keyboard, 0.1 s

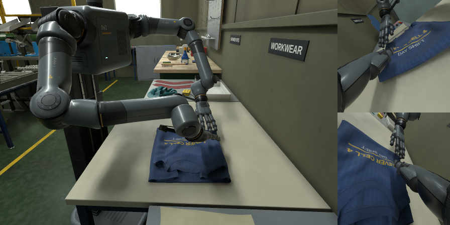R 111 426 603, 12 99 1, 54 -8 84, 28, tips 58 103 74, 33 143 96, 6 153 102, -22 144 97. L 158 448 856, 2 98 -20, -12 20 97, 28, tips 58 -103 74, 33 -143 96, 6 -153 101, -22 -145 97. Base. Camera 1268, 0 39 92, 100 1 0

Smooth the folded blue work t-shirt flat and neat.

R> a2 f4 w7 i1 e2 l1 L> x1
